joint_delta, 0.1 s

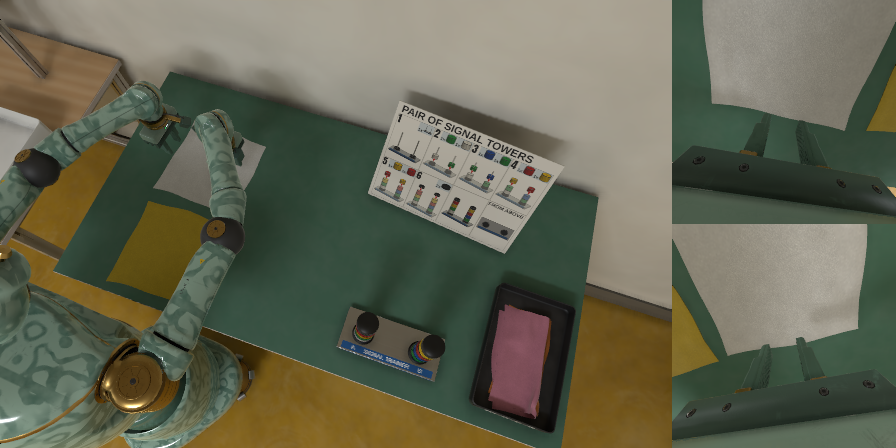R joints 100 5 -96 44 125 -103 -19, 650 -89 890, 0 -1 -100, 100 -1 0, 35. L joints 92 7 -73 43 110 -115 -19, 656 116 887, 0 0 -100, -100 1 0, 35. Torso joints 251. Base. Camera 216 -580 2005, 33 13 -94, 38 -93 0

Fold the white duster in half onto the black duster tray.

R498499500497499501498500 L499498500497498502497500 B500500500
